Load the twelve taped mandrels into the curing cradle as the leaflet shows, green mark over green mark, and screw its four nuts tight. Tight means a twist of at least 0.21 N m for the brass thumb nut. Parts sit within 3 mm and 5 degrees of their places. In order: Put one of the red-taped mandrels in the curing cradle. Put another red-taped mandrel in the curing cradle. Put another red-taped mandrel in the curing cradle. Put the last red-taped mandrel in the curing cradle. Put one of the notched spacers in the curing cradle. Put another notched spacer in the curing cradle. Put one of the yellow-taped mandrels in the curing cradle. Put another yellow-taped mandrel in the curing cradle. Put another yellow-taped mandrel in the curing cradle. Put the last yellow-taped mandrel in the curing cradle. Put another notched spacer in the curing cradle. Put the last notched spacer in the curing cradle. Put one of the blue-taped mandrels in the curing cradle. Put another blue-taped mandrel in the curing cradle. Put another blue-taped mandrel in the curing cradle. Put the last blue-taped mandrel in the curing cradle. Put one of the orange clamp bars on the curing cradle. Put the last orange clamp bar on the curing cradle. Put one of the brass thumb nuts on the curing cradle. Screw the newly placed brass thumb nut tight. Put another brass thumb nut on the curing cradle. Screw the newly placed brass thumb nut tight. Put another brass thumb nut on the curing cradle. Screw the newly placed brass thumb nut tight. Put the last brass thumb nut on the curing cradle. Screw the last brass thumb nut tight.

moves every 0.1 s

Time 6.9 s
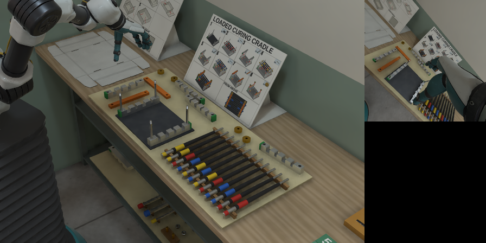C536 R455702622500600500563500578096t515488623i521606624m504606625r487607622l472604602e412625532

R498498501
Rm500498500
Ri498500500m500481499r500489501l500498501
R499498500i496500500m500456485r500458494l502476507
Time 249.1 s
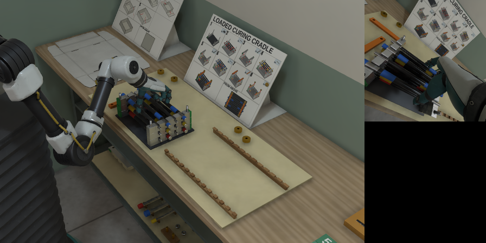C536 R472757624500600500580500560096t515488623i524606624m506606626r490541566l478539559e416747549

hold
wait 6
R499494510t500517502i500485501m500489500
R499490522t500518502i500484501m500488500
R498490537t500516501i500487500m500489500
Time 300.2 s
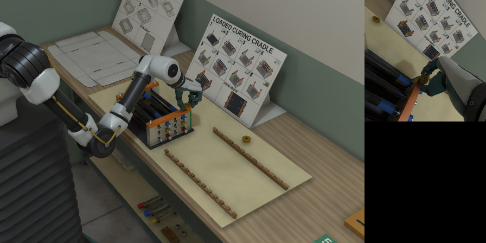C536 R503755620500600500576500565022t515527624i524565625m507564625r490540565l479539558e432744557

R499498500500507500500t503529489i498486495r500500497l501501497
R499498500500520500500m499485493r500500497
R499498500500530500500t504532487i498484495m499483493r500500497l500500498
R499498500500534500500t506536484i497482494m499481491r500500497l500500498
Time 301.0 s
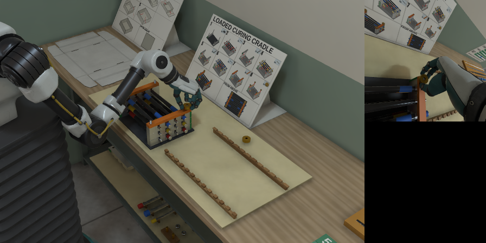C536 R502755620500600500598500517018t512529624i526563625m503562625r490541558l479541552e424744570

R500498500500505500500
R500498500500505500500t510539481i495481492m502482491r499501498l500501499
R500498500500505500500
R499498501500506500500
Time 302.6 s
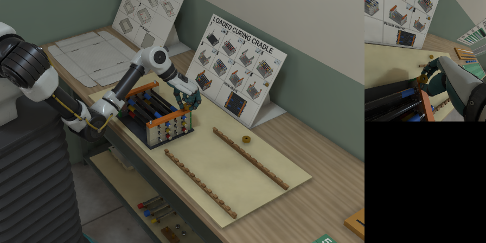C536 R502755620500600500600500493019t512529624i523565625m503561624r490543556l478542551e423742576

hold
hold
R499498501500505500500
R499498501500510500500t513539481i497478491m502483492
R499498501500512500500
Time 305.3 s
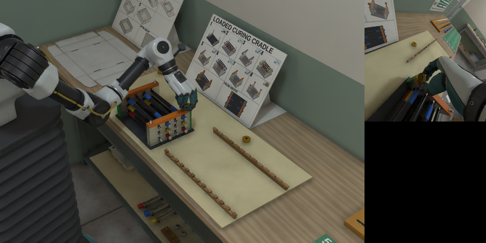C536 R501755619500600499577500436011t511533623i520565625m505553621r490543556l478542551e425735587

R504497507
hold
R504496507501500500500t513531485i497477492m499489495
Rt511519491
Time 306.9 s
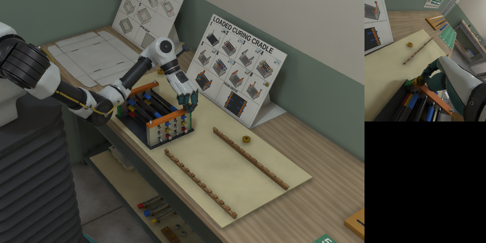C536 R503755617501600497573498431000t510553617i521555625m508557626r490543556l478542551e427735587

Rt505476505i502510500m498509499r500499504l501497505
Rt503466506i502514501m498516500r500498508l501498507
Rt503464507i502517501
Rt505461509i501510501r500499505l500500504
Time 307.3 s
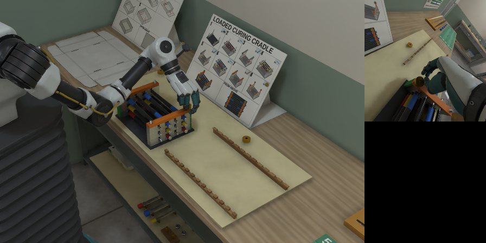C536 R503755617501600498573498431008t509547616i523569625m506571626r490540564l479539558e427735587

Rt507459508m500502500
Rt511461506
Rt510481502i500499500
Rt501507501m500499499
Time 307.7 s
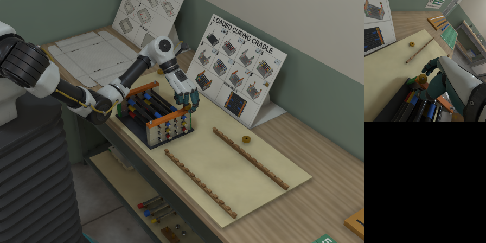C536 R502755620500600498574499432054t518504624i524573626m506573626r490540566l479539559e426734588

Rt498516501
Rt497515500
Rt498508499
hold
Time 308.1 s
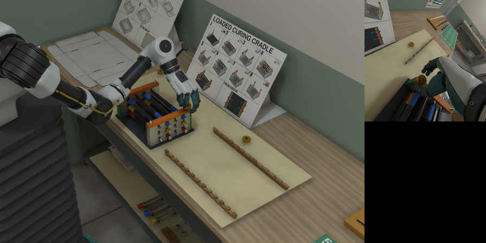C536 R502755619500600498574499432037t516520625i524572626m506572625r490540566l479539559e427734587

hold
hold
hold
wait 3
R499497499501498500500
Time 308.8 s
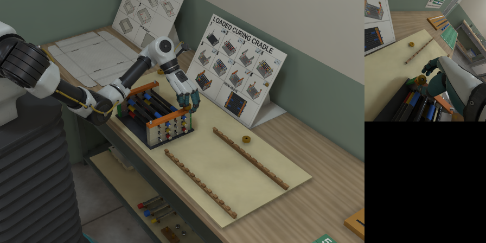C536 R502755619500600498574499432036t515521624i524572626m506572625r490540566l479539559e427734587

hold
R498498499501499500500
R498498500
hold
R499498501
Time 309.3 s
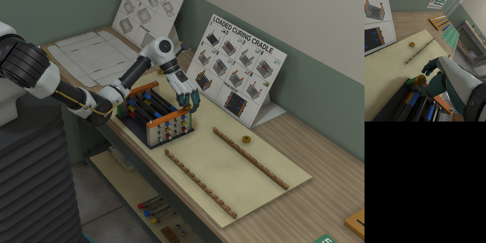C536 R502755619500600500575500434036t515521624i524572626m506572625r490540566l479539559e426735587

R499498503
R499498506
R499498506
hold
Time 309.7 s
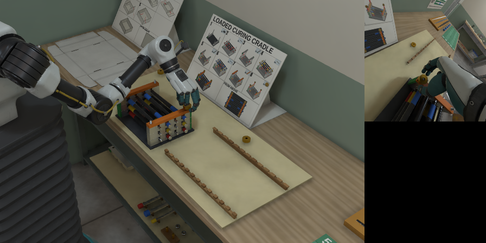C536 R502755621500600500575500434036t515521624i524572626m506572625r490540566l479539559e426734588

hold
hold
R499498499501483500500
R499498499501466500500
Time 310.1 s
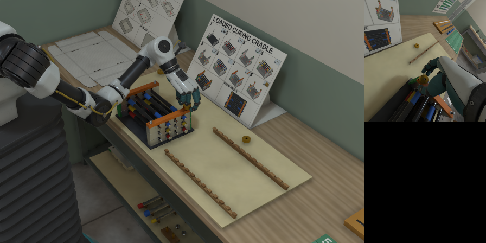C536 R503755621499600500584501446036t515521624i524572626m506572625r490540566l479539559e426735587

R498498499500457499500
R498498500500455499500
R499498500500456500500
R499498500500457500500
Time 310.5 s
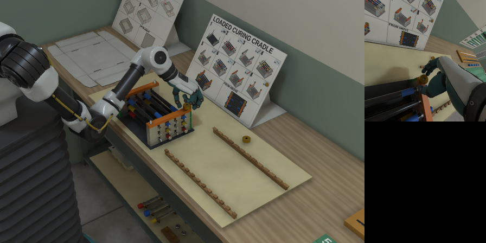C536 R502755621500600500600500505036t515521624i524572626m506572625r490540566l479539559e423742575

R499498499500466499500
R499499499500475499500
R499499499501487500500
hold
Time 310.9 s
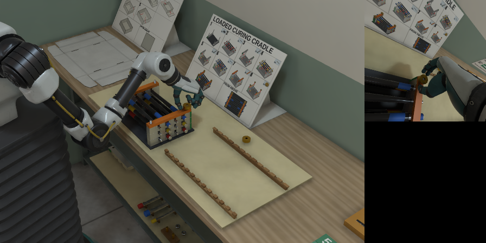C536 R503755620500600500593500536036t515521624i524572626m506572625r490540566l479539559e426744566

hold
hold
Rt500504500i500494500m500495500
hold
Rt500504500i500494500m500495500
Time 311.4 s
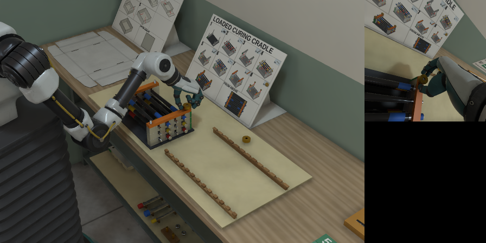C536 R503755620500600501594500535028t515524624i524567626m506568625r490540566l479539559e426745566

Rt500504500i500494500m500495500
Rt500504500i500494500m500495500
Rt500499500i500499500m500495500
Rt501508498i499494498m500496498
Rt502524492i498487495m500490495r500500498l500500498
Rt504538484i497480492m499484491r500500497l501500497
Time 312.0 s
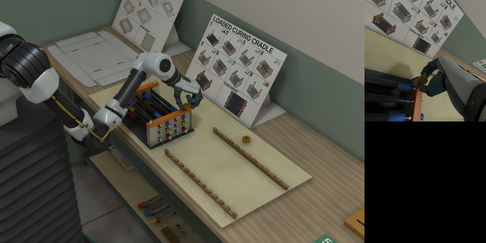C536 R503755620500600500594500535022t515526624i524564626m506564625r490540565l478539559e426745566

Rt504535486i497482493m499485493
R498498500500501500500t504535485i497481493m500485493r500500497l501501497
R499498500500506500500t504537484i496479492m500484493r500500497
R499498500500512500500t504537483m500483492l500500498
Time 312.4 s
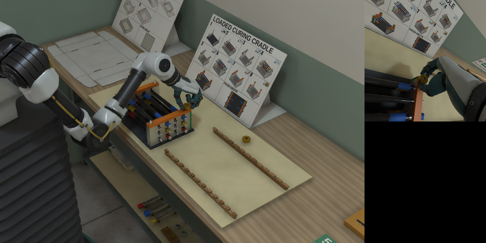C536 R503755620500600501595500532020t515528624i525563625m506563624r490540561l479540555e426745566

R498498500499515500500t504538482r500500497l500500498
R499498499499516500500l500500498
R499498499500516500500
R499498499500516500500t509537483m500481491r500501498l500501498
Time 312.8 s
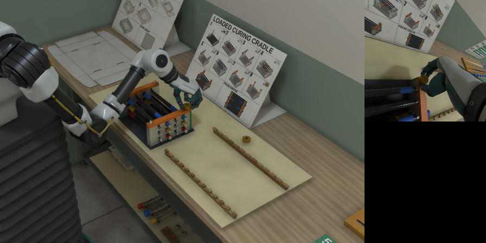C536 R502755621500600500599500511020t510529623i524563625m506564625r490540559l479540553e424744572

R499498498500516500500
R499498499500500500500t513537483
Rr500501499l500501499
R498498499t514538482
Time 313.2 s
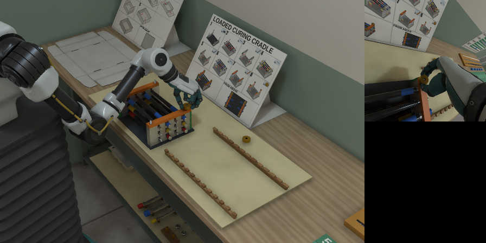C536 R502755621500600501600500505020t510528623i524562625m508564625r490541557l478541551e423743573

hold
Rt513538482r499501499
hold
R498498499500504500500
R498498499500511500500t514538481m497480490r500501500
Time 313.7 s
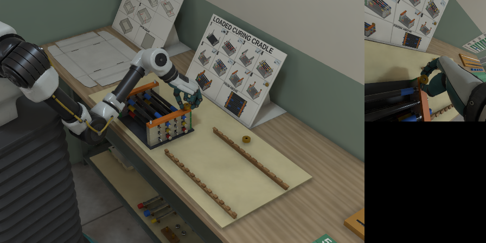C536 R502755621500600501600500504020t510529623i524563625m508565625r490542556l478542551e423743573

R498498498500516500500
R498498498500517500500t515538481i496479491
R499498498500517500500t515538482m501481491
R499498499499517500500
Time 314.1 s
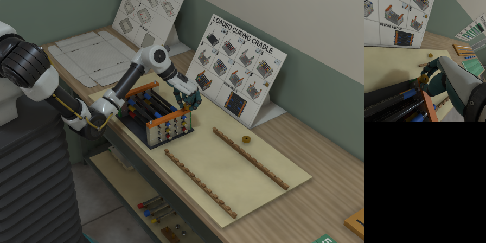C536 R502755621500600501599500483019t511529623i524564626m503563624r490543556l478542551e422742578

R499497499499514500500
hold
hold
Rt516538482m502482492
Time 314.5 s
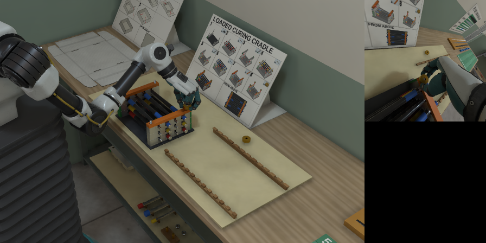C536 R502755621500600501596500472019t511529623i523563626m503564625r490543556l478542551e423740580

hold
hold
Rt512528489i498484494m500486494
Rt504509498i499495499m499496499
Rt499499500i500501500m499501500
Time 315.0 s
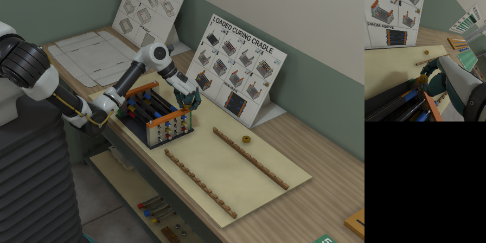C536 R502755620500600501596500472021t511528624i525564626m506565625r490543556l478542551e423740580

Rt500497500i499504500m499503500
Rt501495500i499505500m499505500
Rt503494500i499507499m500508500r500498504l500500503
Rt503496501i500505500m501504500r500499504l501498505
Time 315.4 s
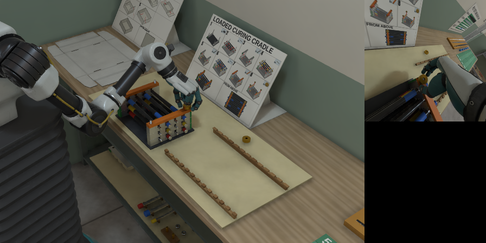C536 R502755620500600500596500471034t512522624i524571625m505572625r490542558l478542553e423740580

Ri500502500r500498507l501497505
Rt502501500l501498504
Rt501501500r500499505l500500503
Rt501501500r500500502l500500502
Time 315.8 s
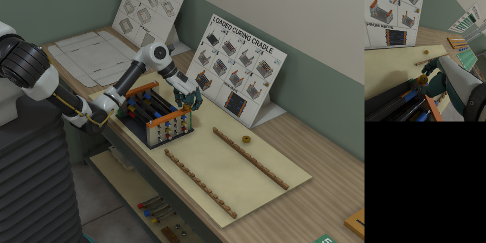C536 R502755620500600500596500471034t514522624i524572626m506572625r490540565l479540558e423740580

Rr500500502l500500502
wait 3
R498499500
hold
hold
R499497500t500499500i500501500m500501500
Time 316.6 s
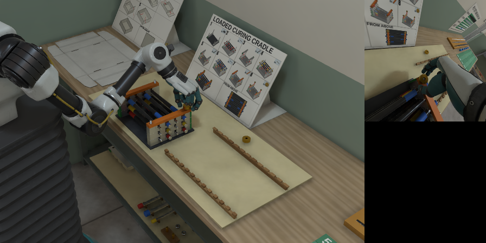C536 R502755620500600500596500471034t515522624i524572626m506572625r490540566l478539559e423740580

R499491500t500497500i500503500m500503500
R500483500
R506475498500497500500
R514472495500494500500
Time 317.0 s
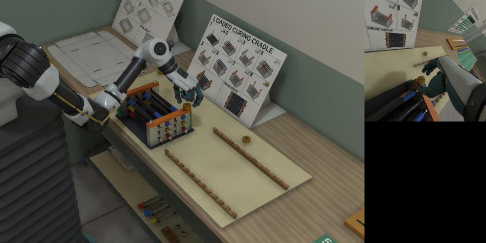C536 R503750620500600500596500472040t515520624i524574626m506574625r490540566l478539559e425739581

R529478489500491500500
R542488485500489500500
R550494482500487500500
R552497482500485500500
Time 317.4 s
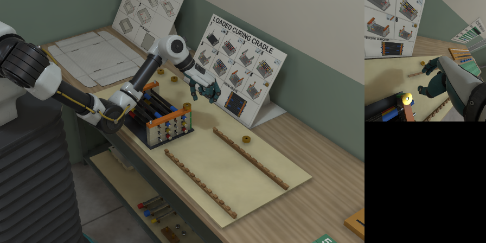C536 R519744615499600500599501487040t515519624i524575626m506575625r490540566l478539559e439734575

R550500483500484500500
R550503483500484499500
R547511483501484499500
R545520484501484499500
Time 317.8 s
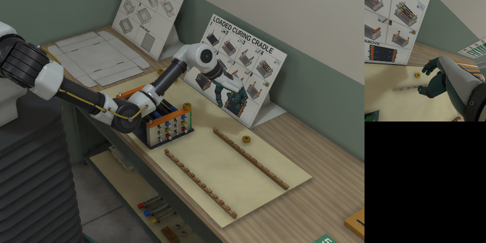C536 R540746608499600500600501510040t515519624i524575626m506575625r490540566l478539559e453726566

R537532487500485499500
R528540490500486499500
R517543494500489499500
R509537497501492498500
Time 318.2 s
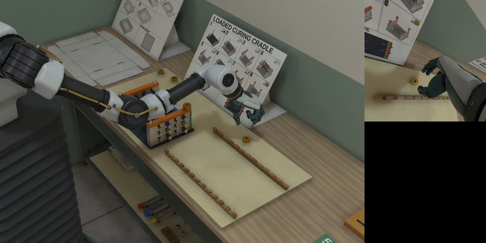C536 R554762604499600499596501529040t515519624i524575626m506575625r490540566l478539559e458721564

R502530499501494499500
R499521499500496499500
R499511500500498499500
hold
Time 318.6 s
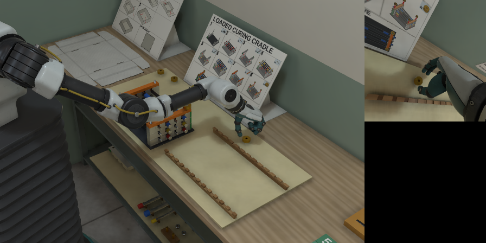C536 R555772603500600500594500535040t515519624i524575626m506575625r490540566l478539559e458721564

hold
hold
hold
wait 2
R498503501500499500500
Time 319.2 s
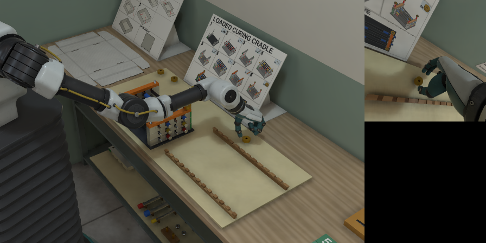C536 R555772603500600500594500535040t515519624i524575626m506575625r490540566l478539559e458721564

R498509501
R498512501
R498512500
R498509500
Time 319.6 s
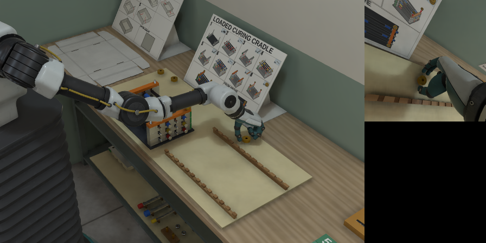C536 R555778604500600500593500536040t515519624i524575626m506575625r490540566l478539559e458720566

R498505500
hold
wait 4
R498497499
hold
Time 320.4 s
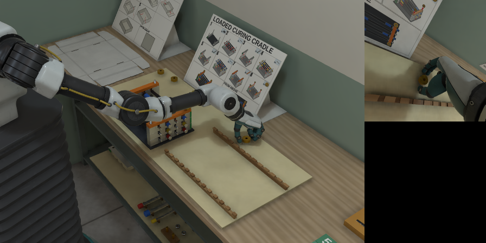C536 R555779604500600500593500536040t515519624i524575626m506575625r490540566l478539559e458720567

R498497499
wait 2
Rt500512500i500487500m500488500
hold
Rt500503500i500497500m500498500
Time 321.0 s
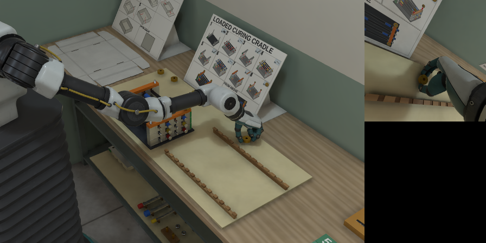C536 R555779604500600500593500536025t514526625i524566626m506566626r490540566l478539559e458720566

Rt501504499i499500499m500501499r500500499l501500499
Rt502510497i499497498m500498498r500500497l501500497
Rt502514496i499494498m500495498
Rt501511497r500500497
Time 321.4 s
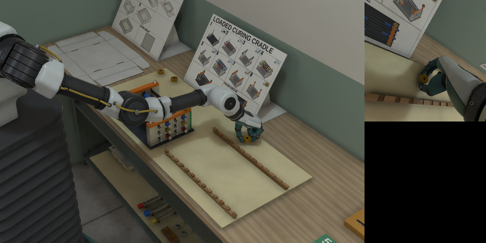C536 R555779604500600500593500536023t515529624i524567625m506567625r490540564l479539557e458720566

Rt500512497i499492498m500493498r500500497l500500498
Rl500500498
Rr500500497l501501498
Rm500494498r500500497l501501498
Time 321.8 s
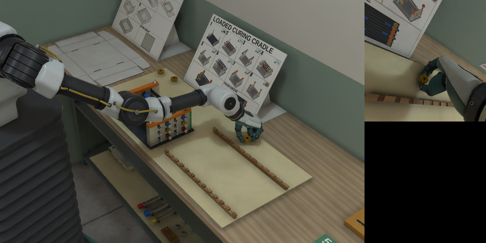C536 R555779604500600500593500536023t515529624i524566625m506566625r490540561l479539555e458720566

R498493500
R497486500500499500500r500501497l500500498
R496476499500496500500
R494466499500492500500
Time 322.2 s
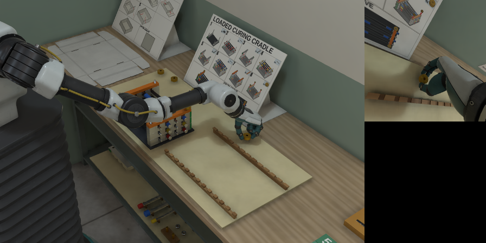C536 R554775604500600500593500538023t515529624i524566625m506566625r490541557l479540552e457721564

R488458499501488500500r500501499l500501499
R480454498500485500500
R471457497500482500500
R464462498500480500500r499501499
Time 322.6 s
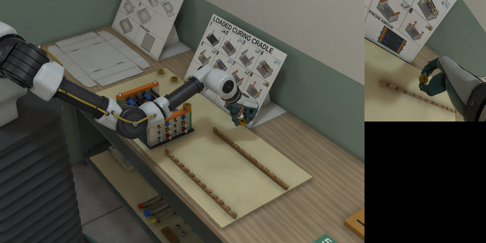C536 R548758603501600500583500555022t515529624i524566625m506566625r490542557l479541551e457725553

R459471498500480501500
R457478498500481501500
R456485497500481501500
R456489497500480501500
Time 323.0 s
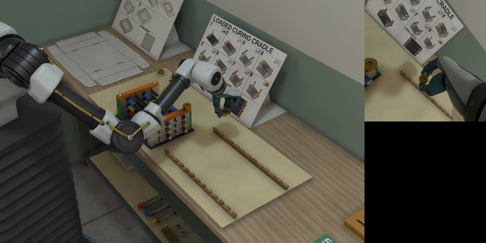C536 R531749602501600500565500576022t515529624i524566625m506566625r490542556l478541551e455727537

R456492497500480501500
R456494497501481501500
R456496498501481501500
R455498498500480501500
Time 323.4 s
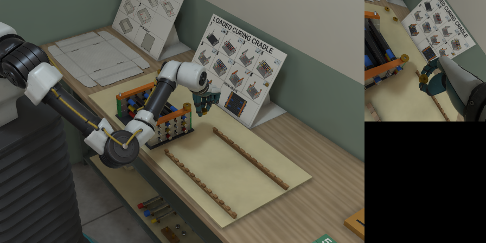C536 R513747601501600500542499591023t515529624i524566625m506566625r490542556l478541551e454724521

R453499498500480501500
R453499498500481501500
R451499497500481501500
R448500497500481501500
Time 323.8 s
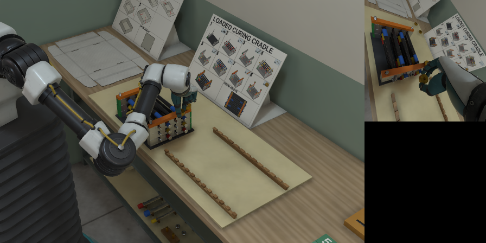C536 R494747599501600500515500599023t515529624i524566625m506566625r490542556l478541551e453716507

R450501497500483501500
R454502498500485501500
R463503499501489501500
R473505500501492501500
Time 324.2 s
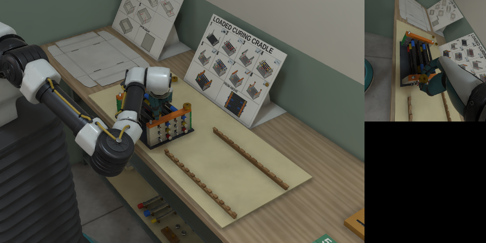C536 R475748598501600500494500600023t515529624i524566625m506566625r490542556l478541551e454706498

R484504501500496501500
hold
hold
R499499501
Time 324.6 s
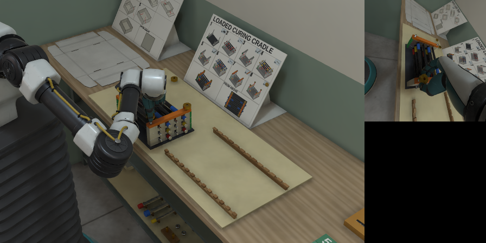C536 R472749598500600500490500600023t515529624i524566625m506566625r490542556l478541551e453707497

R499499501
hold
hold
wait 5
R500500503
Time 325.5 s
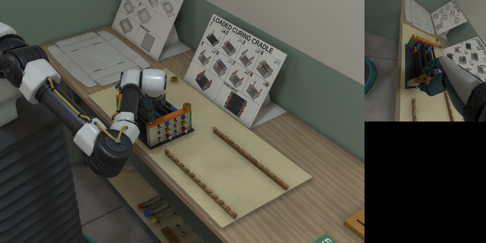C536 R472750597500600500491500600023t515529624i524566625m506566625r490542556l478541551e453707497

hold
hold
hold
hold
R498500502500499500500
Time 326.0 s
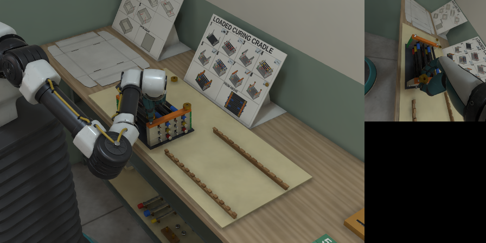C536 R472750598500600500491500600023t515529624i524566625m506566625r490542556l478541551e452709498

R497502504
R498504504
R499504502500500499500
R499504501
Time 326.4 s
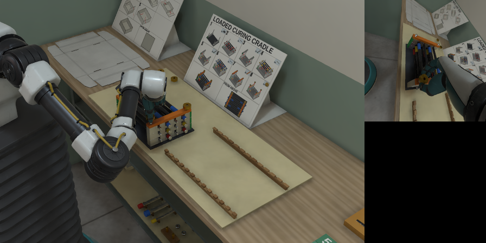C536 R471752599500600500490500599023t515529624i524566625m506566625r490542556l478541551e450715500

R499504501
R499505501
R499498501
hold
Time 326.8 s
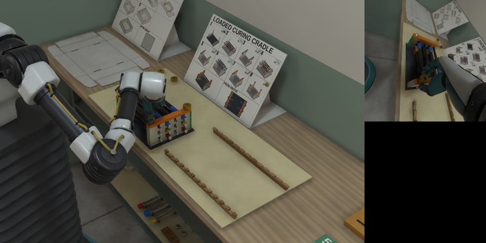C536 R471752599501600500490500599022t514529624i524566625m506566625r490542556l478541551e449716501

hold
hold
hold
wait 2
R499495501
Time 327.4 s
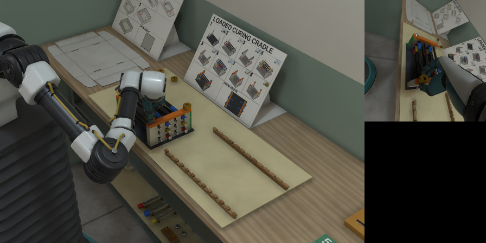C536 R471752599500600500490500599022t514528624i524566625m506566625r490542556l478541551e449716501

R499492501
hold
R499497502
hold
